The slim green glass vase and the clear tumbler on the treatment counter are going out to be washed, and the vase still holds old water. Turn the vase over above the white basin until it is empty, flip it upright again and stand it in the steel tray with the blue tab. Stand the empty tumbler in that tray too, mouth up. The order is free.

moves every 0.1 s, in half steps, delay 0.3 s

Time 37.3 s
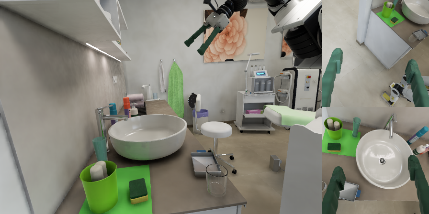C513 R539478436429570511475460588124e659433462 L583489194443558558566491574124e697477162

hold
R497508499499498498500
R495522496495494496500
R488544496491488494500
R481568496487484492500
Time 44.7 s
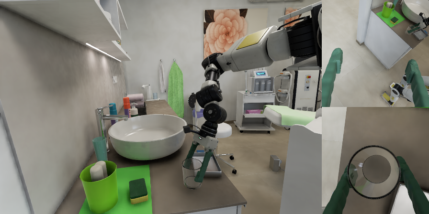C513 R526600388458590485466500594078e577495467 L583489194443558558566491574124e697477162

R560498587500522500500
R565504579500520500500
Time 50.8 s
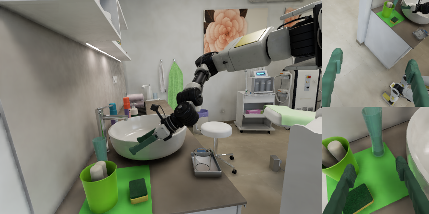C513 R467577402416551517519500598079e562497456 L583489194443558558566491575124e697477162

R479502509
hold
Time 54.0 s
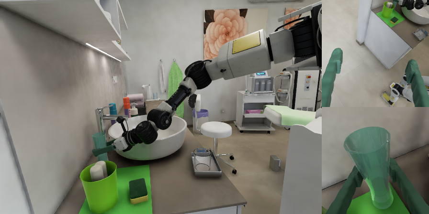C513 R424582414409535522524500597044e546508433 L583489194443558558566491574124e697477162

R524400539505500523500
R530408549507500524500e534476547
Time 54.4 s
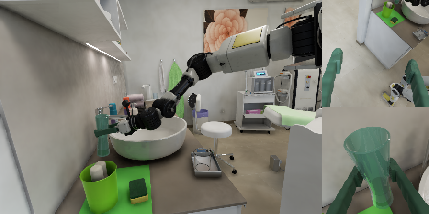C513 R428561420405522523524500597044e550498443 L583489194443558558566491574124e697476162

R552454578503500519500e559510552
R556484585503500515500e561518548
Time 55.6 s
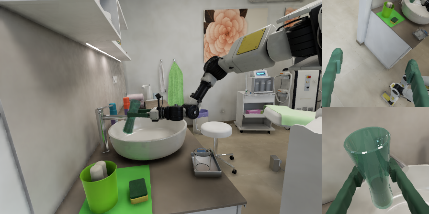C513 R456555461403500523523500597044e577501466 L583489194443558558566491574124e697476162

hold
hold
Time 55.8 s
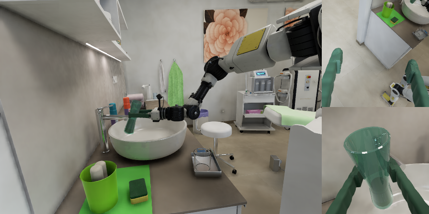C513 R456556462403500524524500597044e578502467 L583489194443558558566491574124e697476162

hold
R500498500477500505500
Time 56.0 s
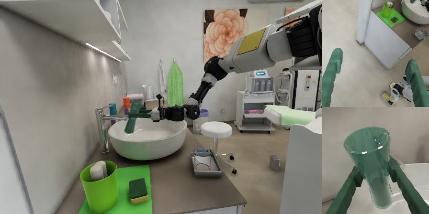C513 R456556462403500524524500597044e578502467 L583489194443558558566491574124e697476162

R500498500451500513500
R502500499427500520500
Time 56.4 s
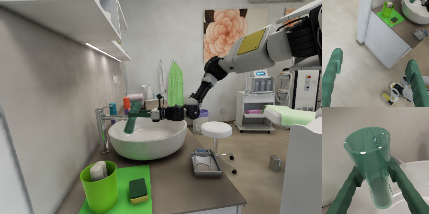C513 R456556462403500523523512597044e578502467 L583489194443558558566491574124e697476162

R500498500400502523500
R502498499411502521500
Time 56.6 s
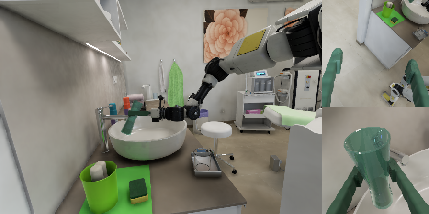C513 R456556462403499523520549585044e580504467 L583489194443558558566491574124e697476162

R502498499421500519500
R500498500432500516500e504500502
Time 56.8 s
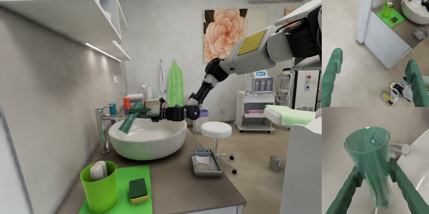C513 R456556462403500524515578561044e581505467 L583489194443558558566491574124e697476162

R500500500442500514500
R500498500448500513500
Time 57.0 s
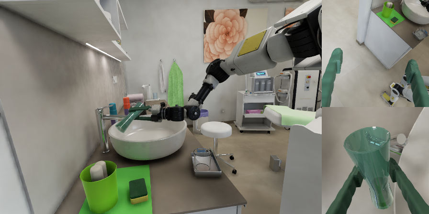C513 R456556462403500524509593536044e582506468 L583489194443558558566491574124e697476162

R500498500450500512500
R500498500453500512500
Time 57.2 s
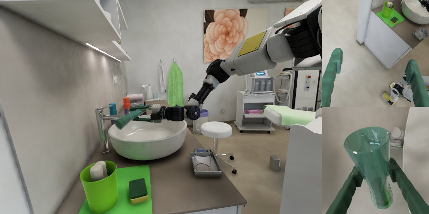C513 R456556462403500524504599515044e582506468 L583489194443558558566491574124e697477162

R500498500453500512500
R502498499450500512500
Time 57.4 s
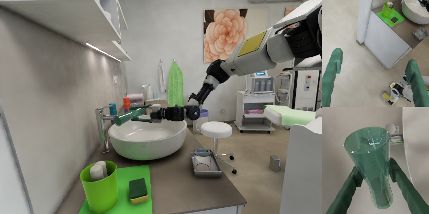C513 R456556462403500524499600497044e582506468 L583489194443558558566491574124e697477162

R502496499446500512500e501498502
R502498499438500515500
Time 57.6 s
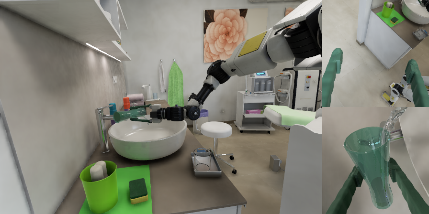C513 R456556462403500524495598480044e583507468 L583489194443558558566491574124e697477162

R500498500430500518500
R500500500420500520500
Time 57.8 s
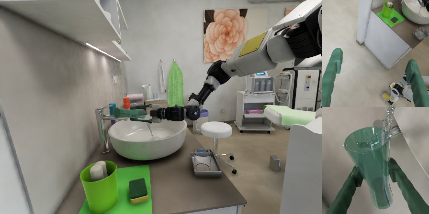C513 R456556462403500524491592461044e583507468 L583489194443558558566491574124e697477162

R500500500413500521500
R502500499415498520500e506504501
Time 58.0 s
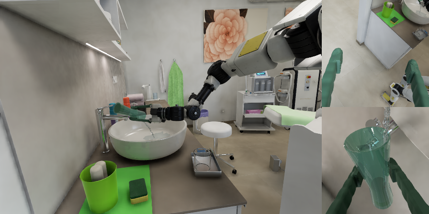C513 R456556462403500524485578439044e584508468 L583489194443558558566491574124e697477162

R502498499423498518500
R500496500439500514500
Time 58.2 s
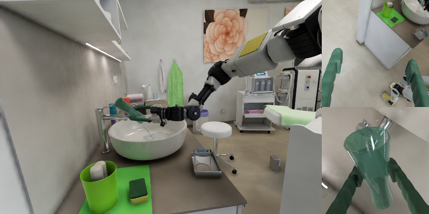C513 R456556462403500524480554418044e585509468 L583489194443558558566491574124e697477162

R500498500461500509500
R500496500481500508500
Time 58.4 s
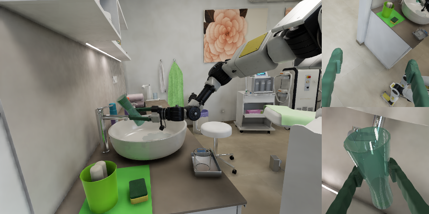C513 R456556462403500524478533408044e585509468 L583489194443558558566491574124e697476162

R500492500
R502490499501500504500
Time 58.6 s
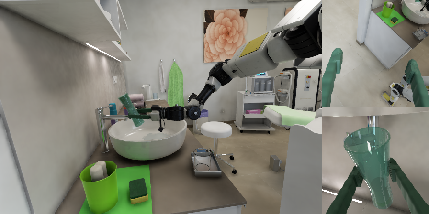C513 R456556462403501524476513404044e585509468 L583489194443558558566491574124e697476162

R500488500501500504500
R500492500501500504500
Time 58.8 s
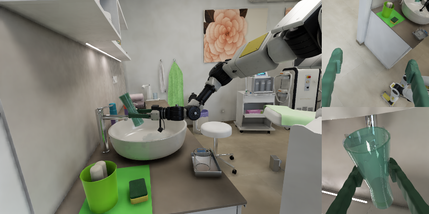C513 R456555462403499524476507403044e586510468 L583489194443558558566491574124e697476162

R500494500
hold
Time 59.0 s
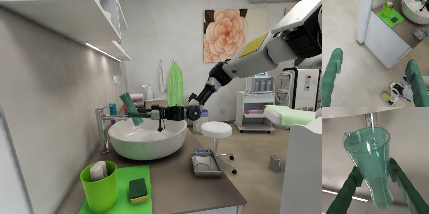C513 R456554462403498524476507403044e586510468 L583489194443558558566491574124e697476162

hold
R502498499521500496500
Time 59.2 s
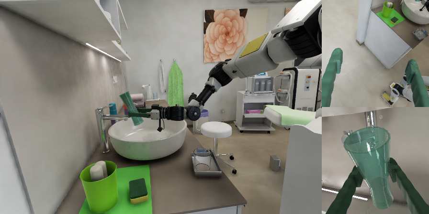C513 R456554462403497524476507403044e585510468 L583489194443558558566491574124e697476162

R502498499544502490500
R500498500568502484500e490490499
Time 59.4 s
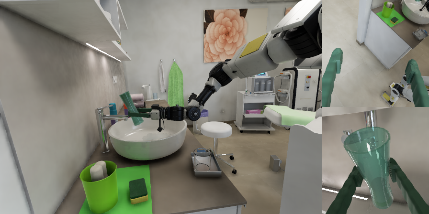C513 R456554462403497524476507403044e585510468 L583489194443558558566491574124e697476162

R500498500585504480500
R500496500594504479500
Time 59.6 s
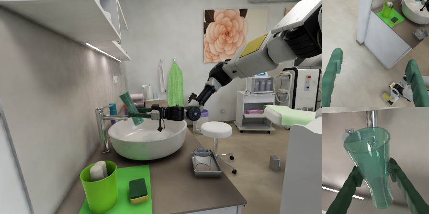C513 R456554462403497523476518404044e585510468 L583489194443558558566491574124e697476162

R500498500595504478500
R500496500597504479500e488492496
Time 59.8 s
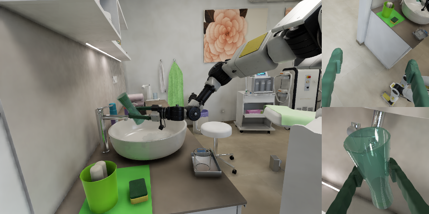C513 R456554462403497523478545413044e585509468 L583489194443558558566491574124e697476162

R501498502597504479500
R500498500597504479500
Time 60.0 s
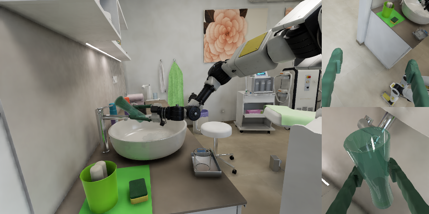C513 R456554462403497523484580442044e584508468 L583489194443558558566491574124e697477162

R500500500597504479500
R500498500597504479500e488490496
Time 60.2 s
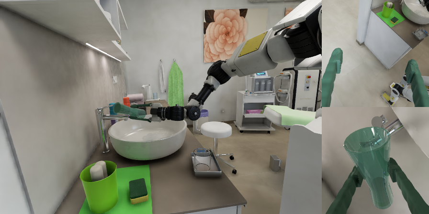C513 R456553462403497524491596474044e583507468 L583489194443558558566491574124e697476162

R500496500597504479500
R499496498595504478500
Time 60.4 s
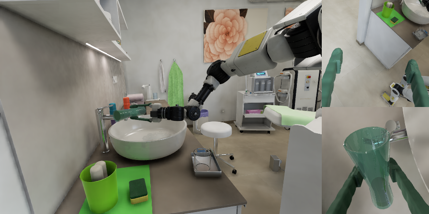C513 R456554462403497524499599510044e582507468 L583489194443558558566491574124e697476162

R501500497597504476500
R500498500598502478500
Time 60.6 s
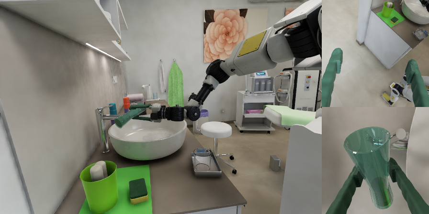C513 R456553462403496524507589545044e581505467 L583489194443558558566491574124e697477162

R500498500592502480500e491488497
R500498500582502482500
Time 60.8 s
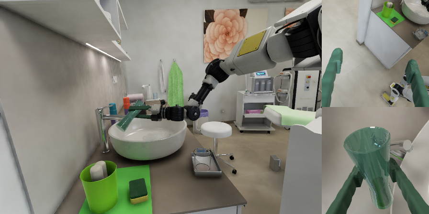C513 R456553462403497524514573566044e580505467 L583489194443558558566491574124e697477162

R500498500563502487500
R503500498544500490500
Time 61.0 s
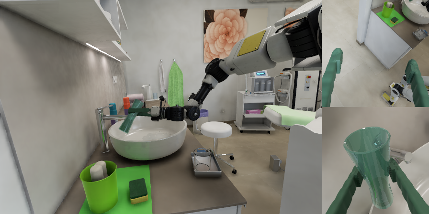C513 R456554462403496524521536591044e579504467 L583489194443558558566491574124e697477162

R514496493522498493500
R531492489508496494500
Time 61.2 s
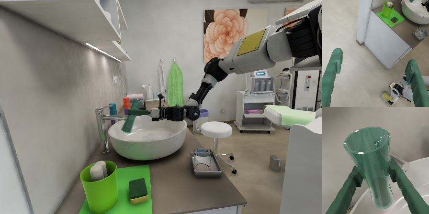C513 R456554462403496524523511597044e578503466 L583489194443558558566491574124e697476162

R554486481501492494500
R575480472498486494500
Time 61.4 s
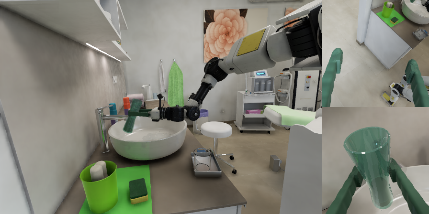C513 R457554462403496523523502597044e578503466 L583489194443558558566491574124e697476162

R592478468497484492500
R602476466498482489500
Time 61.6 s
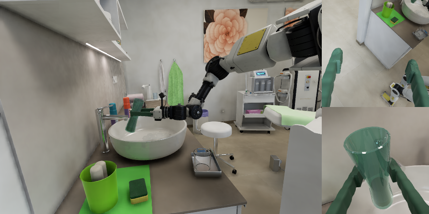C513 R461553460402498522522500598044e581501468 L583489194443558558566491574124e697476162

R605476466498482489500
R606474468499482491500
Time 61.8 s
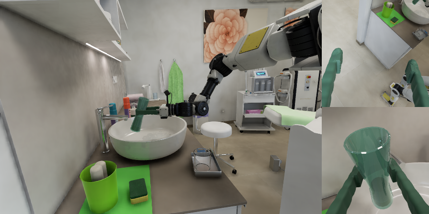C513 R469551457401502517517500599044e587498472 L583489194443558558566491574124e697476162

R607478470501482490500
R609480473499480488500
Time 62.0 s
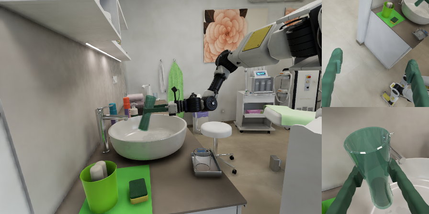C513 R480549454401506511511500599044e597494477 L583489194443558558566491574124e697477162

R610482478499480488500
R611488479499480488500e616440498
